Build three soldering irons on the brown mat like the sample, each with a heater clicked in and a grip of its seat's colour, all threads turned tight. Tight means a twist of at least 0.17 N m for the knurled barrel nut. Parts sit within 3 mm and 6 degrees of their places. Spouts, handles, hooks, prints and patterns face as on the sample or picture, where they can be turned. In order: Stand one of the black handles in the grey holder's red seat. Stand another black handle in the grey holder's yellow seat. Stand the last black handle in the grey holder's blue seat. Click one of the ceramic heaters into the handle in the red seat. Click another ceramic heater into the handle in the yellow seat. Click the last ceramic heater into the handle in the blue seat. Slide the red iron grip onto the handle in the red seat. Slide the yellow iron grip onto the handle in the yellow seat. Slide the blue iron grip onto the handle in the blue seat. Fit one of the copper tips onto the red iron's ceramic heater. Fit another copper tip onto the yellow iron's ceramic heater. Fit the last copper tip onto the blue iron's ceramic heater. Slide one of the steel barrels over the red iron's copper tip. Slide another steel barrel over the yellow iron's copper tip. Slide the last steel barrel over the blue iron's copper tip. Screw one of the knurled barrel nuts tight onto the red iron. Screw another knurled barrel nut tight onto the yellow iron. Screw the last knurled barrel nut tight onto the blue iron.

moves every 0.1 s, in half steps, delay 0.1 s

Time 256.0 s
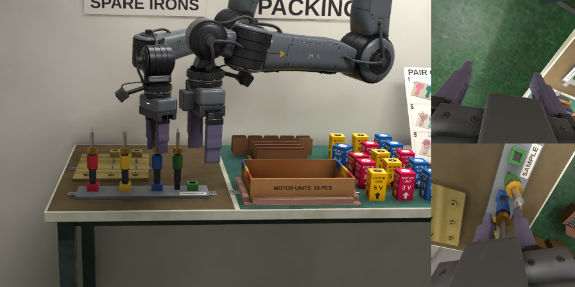C516 R467607603500600500565500424032e513538667 L495586527500600500468500595094e577542564

R500500500500404500500e492498501
R500500500500422500500
R498500502500456500500
R498500502500486500500
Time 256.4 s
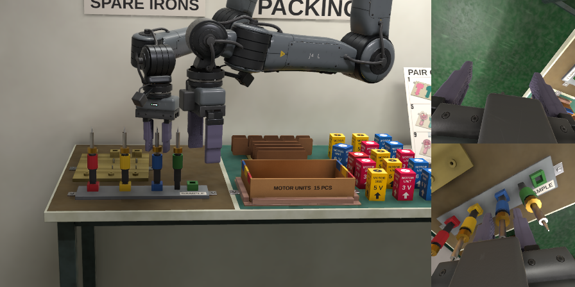C516 R467607603500600500599500485032e510538667 L496586527500600500468500595094e577542564

hold
R502500498500500500493
hold
R500500500
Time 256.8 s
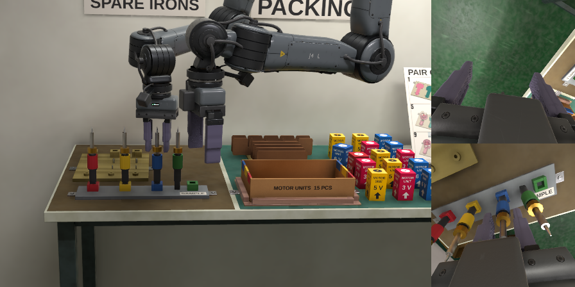C516 R467607603500600500600500492032e509537668 L496586527500600500468500595094e577542564

hold
R500500500500502500493
R500500500500502500493
R500500500500500500493
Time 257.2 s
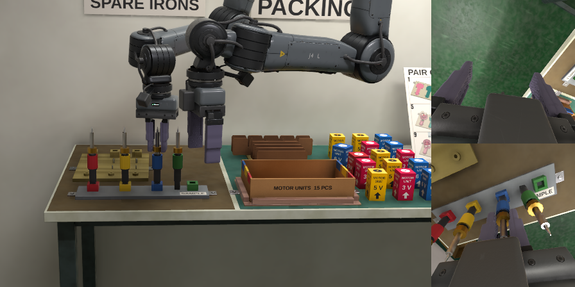C516 R467607603500600500600500491021e509537667 L495586527500600500468500595094e577542564

hold
R500500500500500500493
R500500500500500500504
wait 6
R500500500500532500500
R500500500500566500500
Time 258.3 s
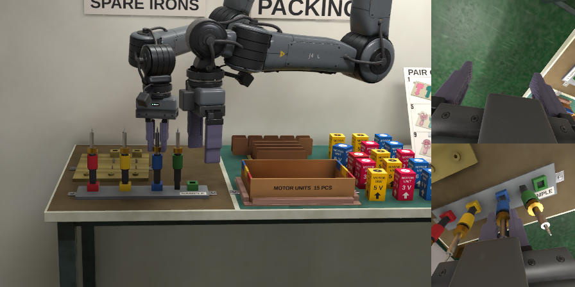C516 R467607603500600500600500491020e509537667 L495586527500600500468500595094e577542564

R500500500500588500500e548514494
R500500500500600500500
R500500500500606500500
R500500500500606500500
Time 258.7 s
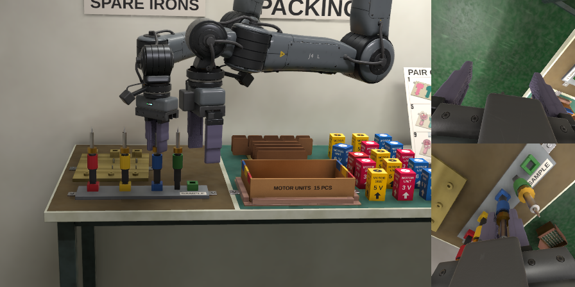C516 R467607603501600500576500434020e518540666 L496586527500600500468500595094e577542564

R500500500500606502500
R500500500500604502500
R500500500500606500500
R500500500500606500500
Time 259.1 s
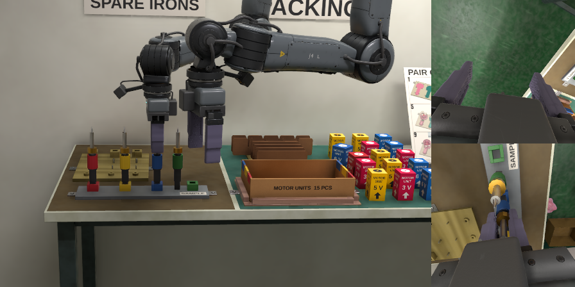C516 R467607603500600500504500400020e525541667 L496586527500600500468500595094e577542564

R500500500500604502500
R500500500500606500500
R500500500500606500500
R500500500500606500500
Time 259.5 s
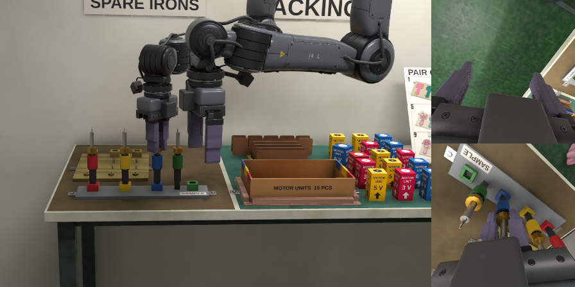C516 R467607603500600499430500428020e529541668 L496586527500600500468500595094e577542564

R500500500500606500500
R500500500500606500500
R500500500500606500500
R500500500500606500500
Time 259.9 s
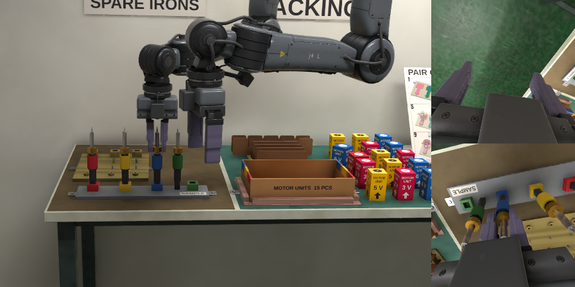C516 R467607603500600500400500502020e530542667 L495586527500600500468500595094e577542564

R500500500502606500500
R500500500502606500500
R500500500500606500500e497496476
R500500500500606500500
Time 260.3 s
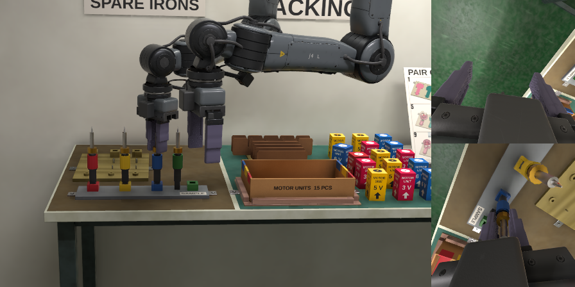C516 R467607603500600500433499574020e530541665 L495586527500600500468500595094e577542564

R500500500500606500500
R500500500500606500500
R500500500500606500500
R500500500500604500500
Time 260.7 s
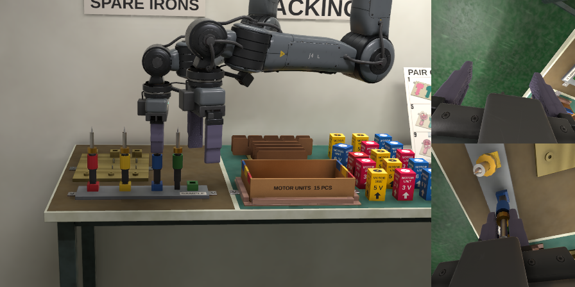C516 R467607603500600500508500600020e530540659 L495586527500600500468500595094e577542564

R500500500500604500500
R500500500500606500500e499496478
R500500500500606500500e498500498
R500500500500606500500e501500504
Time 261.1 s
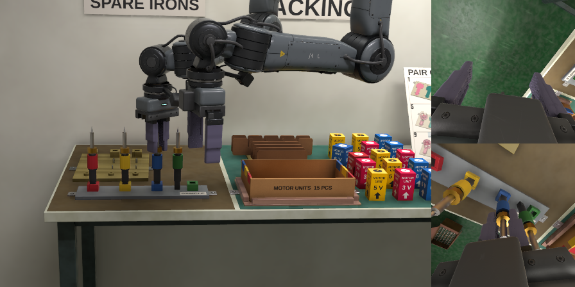C516 R467607603500600500578500563020e529539652 L495586527500600500468500595094e577542564

R500500500500606500500e500500502
R500500500500606500500e499500496
R500500500500608500500e501500496
R500500500500608500500e500498498
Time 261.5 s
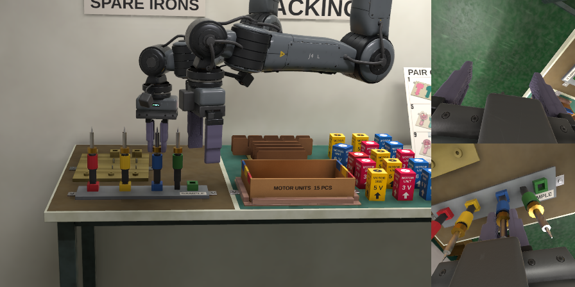C516 R467607603500600500599500487020e530539652 L495586527500600500468500595094e577542564

R500500500500606500500e500500500
R500500500500604500500e500500502
R500500500500594500500e501500504
R500500500500576500500e501502506
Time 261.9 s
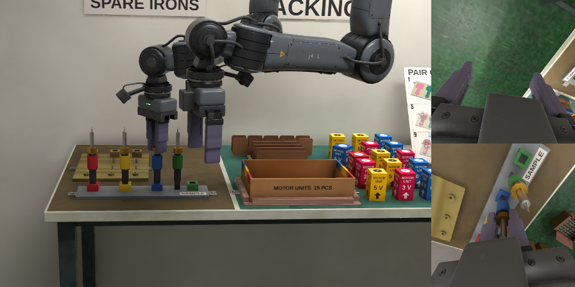C516 R467607603500600500567500426020e530539652 L495586527500600500468500595094e577542564

R500500500500544500500
hold
R500500500500502500500
hold
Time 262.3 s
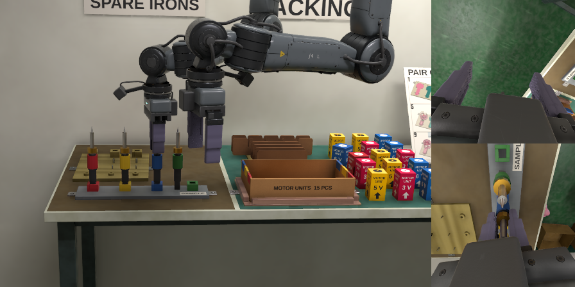C516 R467607603500600500527500404020e530539652 L495586527500600500468500595094e577542564

hold
R500500500500500500512
hold
hold
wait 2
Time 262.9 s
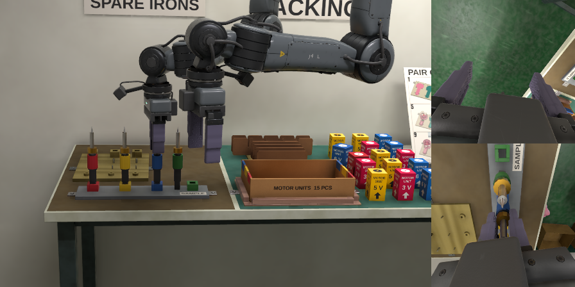C516 R467607603500600500527500404027e530539652 L495586527500600500468500595094e577542564

hold
R500500500500496500500
R500500500500470500500
R500500500500438500500
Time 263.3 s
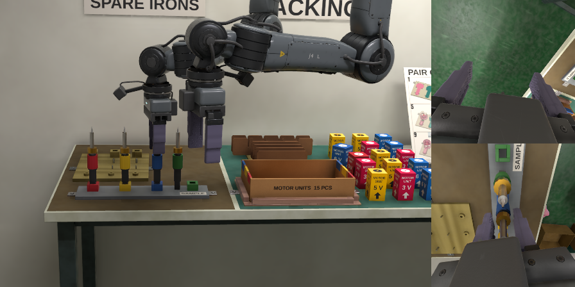C516 R467607603500600500531500405032e530539653 L495586527500600500468500595094e577542564

R500500500500414500500
R500500500500402500500
R502500500500396500500
R500500500500396500500
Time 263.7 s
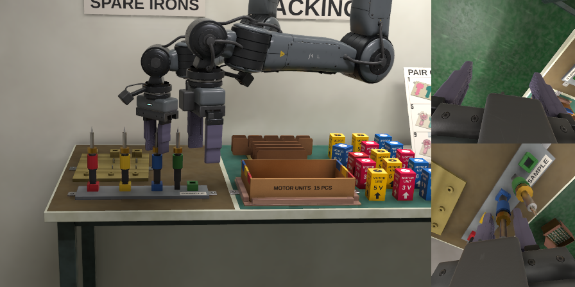C516 R467607603500600500577500437032e529540659 L495586527500600500468500595094e577542564

R500500500500396500500
R500500500498396498500
R500500502498396498500
R500500500500396500500
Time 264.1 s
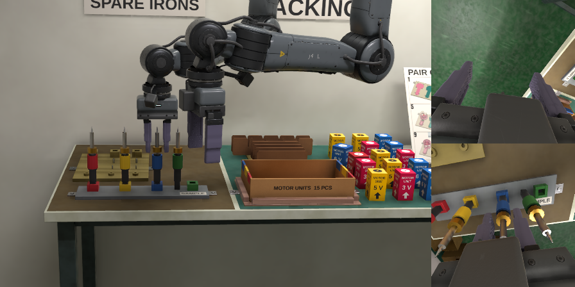C516 R467607603500600500599500512032e530541664 L495586527500600500468500595094e577542564

R500500500500396500500
R498498500500396500500
R500500500500396500500
R500500500500396500500
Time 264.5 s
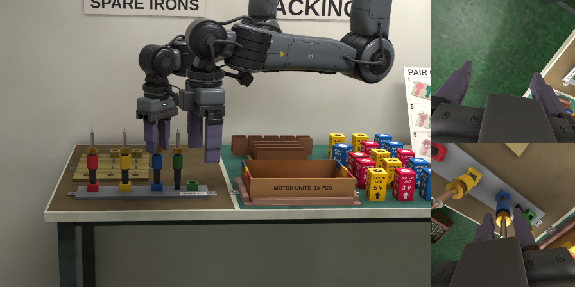C516 R467607603500600501561499580032e530541667 L495586527500600500468500595094e577542564

R500500500500396498500
R500500500500394498500
R500500498498396500500
R500500498500396500500e482498498
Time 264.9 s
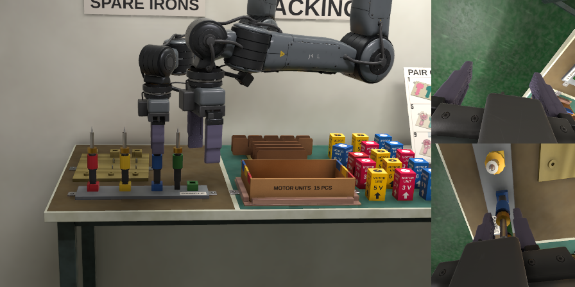C516 R467607603500600501474499597032e529541668 L495586527500600500468500595094e577542564

R500500500500396500500
R498500500500396500500
R500500502500396498500
R500500500500394498500
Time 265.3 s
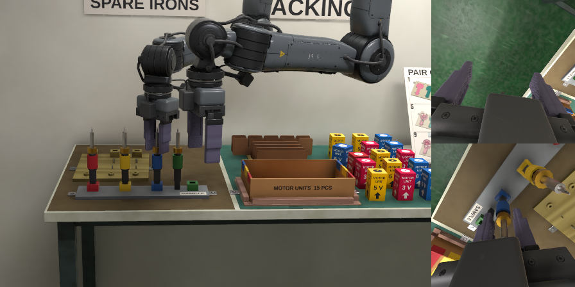C516 R467607603499600500413499549032e525541668 L496586527500600500468500595094e577542564

R500500498500396500500e463492495
R500500500500396500500
R500500502500396500500
R502500500500396500500e460490501
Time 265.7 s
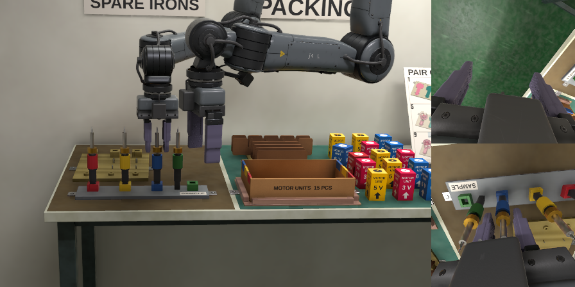C516 R467607603499600499404499471032e518540667 L495586527500600500468500595094e577542564

R500500500502396500500e478494499
R500500500502396500500e496498497
R502500498500396498500e502500498
R500500500500396498500e504500497
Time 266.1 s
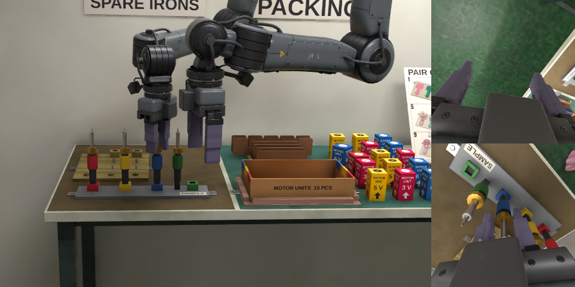C516 R467607603500600500454500411032e512538668 L496586527500600500468500595094e577542564

R500500500500394500500e504502499
R500500500500394500500e504502499
R500500500500394500500e504502499
R500500500500394500500e496500501
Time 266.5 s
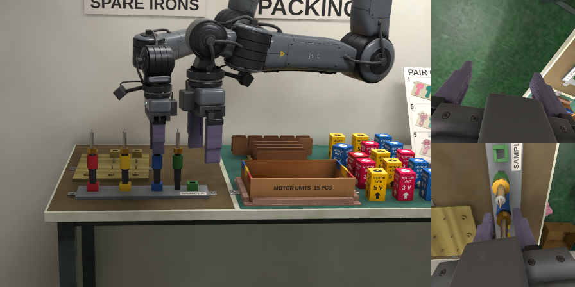C516 R467607603500600500532500405032e513538667 L496586527500600500468500595094e577542564

R500500500500396500500e494498501
R500500500500398500500e498500500
R500500500500408500500e498500500
R500500500500424500500
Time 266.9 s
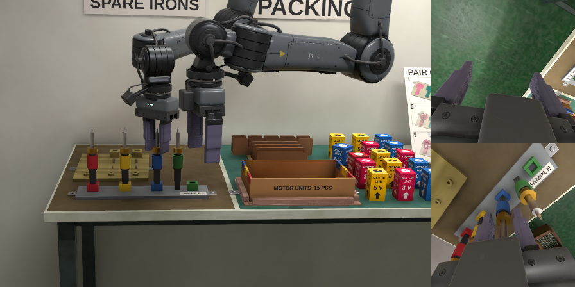C516 R467607603500600500585500448032e512538667 L495586527500600500468500595094e577542564

R498500500500456500500
R498500500
hold
R502500500500500498493
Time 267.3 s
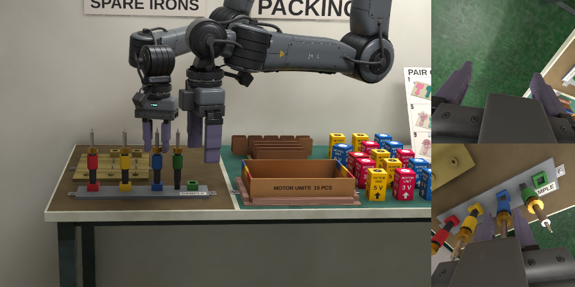C516 R467607603500600500598500482032e509537668 L495586527500600500468500595094e577542564

hold
hold
hold
hold
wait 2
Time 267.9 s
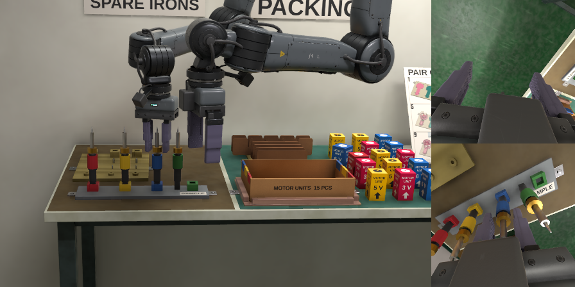C516 R467607603501600500598499482032e509537667 L495586527500600500468500595094e577542564

hold
R500500500500500500493
hold
R500500500500500500493
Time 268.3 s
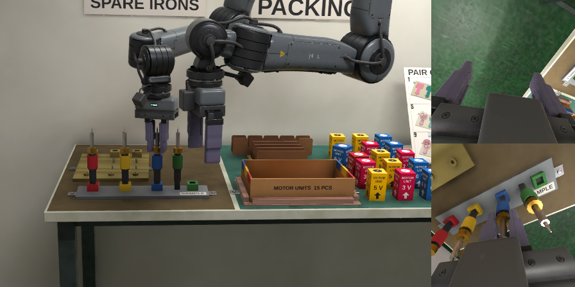C516 R467607603501600500598499482021e509537667 L495586527500600500468500595094e577542564

hold
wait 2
R500500500500532500500e522506499
R500500500500564502500
R500500500500586502500
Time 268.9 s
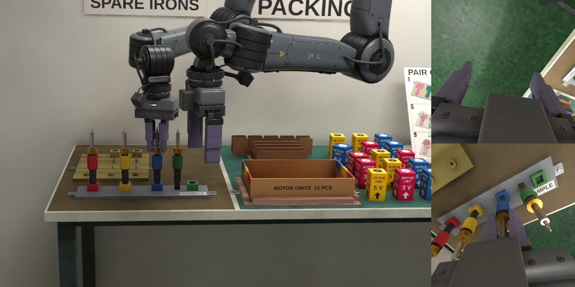C516 R467607603501600500596499472020e511538666 L495586527500600500468500595094e577541564

R500500500500598500500
R500500500500602500500
R500500500500602502500
R500500500500602502500
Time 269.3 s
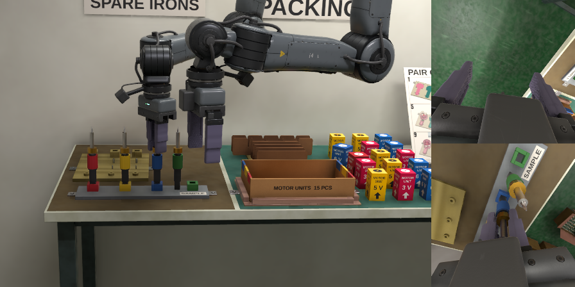C516 R467607603501600500562499422020e520540666 L495586527500600500468500595094e577541564

R500500500500604500500
R500500500500602500500
R500500500500602500500
R500500500502604502500
